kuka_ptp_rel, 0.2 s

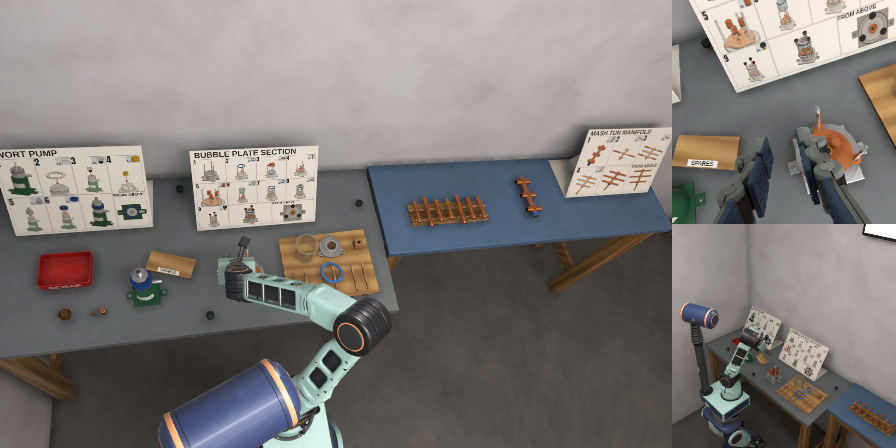R joints 73 23 104 138 102 -39 90, 465 94 245, 59 -2 -80, -6 -100 -2, 26. Torso joints 354. Base. Camera -142 161 1598, 44 -25 -86, -20 -96 18

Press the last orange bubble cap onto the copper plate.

PTP_REL {A1 -2.50, A2 0.35, A3 1.85, A4 0.03, A5 -2.46, A6 2.71, A7 -0.66}
